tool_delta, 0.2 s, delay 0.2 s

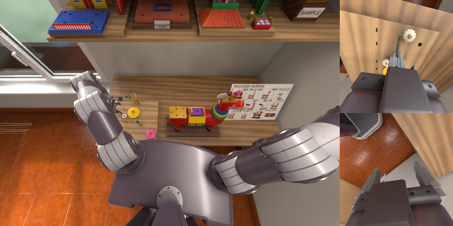R 464 750 137, 1 100 1, 51 -2 86, 94. L -419 865 469, -1 100 0, 0 0 100, 3. Base. Camera 962, 0 89 46, 100 0 0

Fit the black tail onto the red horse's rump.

R500500500500500500500 L500500495500500500497 B500500500
